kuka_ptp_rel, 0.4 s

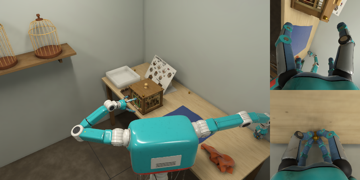R joints 26 95 -94 32 160 -63 -57, 152 -863 18, 3 -3 -100, 95 -30 3, 12, tips 0 -12 123, 15 0 123, 0 13 123, -11 0 122. L joints 37 69 -20 132 -94 44 67, 432 161 266, 46 -79 -41, 86 30 40, 126, tips 0 73 123, 73 0 123, 0 -73 123, -73 0 123. Torso joints 405. Base. Camera -861 259 1353, 80 -9 -59, -12 -99 -2

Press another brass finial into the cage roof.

R: PTP_REL {A1 4.83, A2 10.72, A3 0.72, A4 16.99, A5 -7.39, A6 4.37, A7 6.47}
R: GRIP(0.4)
R: SET_thumb({thumb_x 0.0, thumb_y 1.6, thumb_z -0.7})
R: SET_index({index_x -2.2, index_y 0.0, index_z -1.4})
R: SET_middle({middle_x 1.0, middle_y -0.7, middle_z -0.6})
R: SET_ring({ring_x 1.2, ring_y 0.0, ring_z -1.3})
L: PTP_REL {A1 -0.02, A2 0.00, A3 0.00, A4 -0.03, A5 0.03, A6 -0.02, A7 -0.05}
